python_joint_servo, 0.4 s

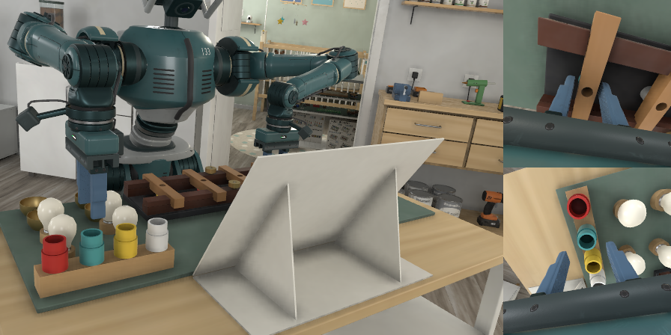R joints 108 38 -120 47 -67 87 -85, 596 -404 144, 0 0 -100, -100 2 0, 54. L joints 102 42 -109 122 -87 76 -103, 369 142 56, -1 0 -100, -1 -100 0, 36. Torso joints 315. Base. Camera 1290 -630 444, -76 58 -30, 58 81 10
right.servo_j([1.894, 0.667, -2.102, 0.815, -1.162, 1.511, -1.483])
right.gripper.move(0.054)
left.servo_j([1.784, 0.736, -1.901, 2.122, -1.525, 1.330, -1.798])
left.gripper.move(0.036)
torso.move(0.315)
base.move(0.000, 0.000, 0.000)

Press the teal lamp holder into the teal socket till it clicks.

right.servo_j([1.846, 0.676, -2.100, 0.835, -1.172, 1.459, -1.474])
left.servo_j([1.923, 0.825, -1.824, 2.140, -1.360, 1.450, -1.852])
torso.move(0.316)
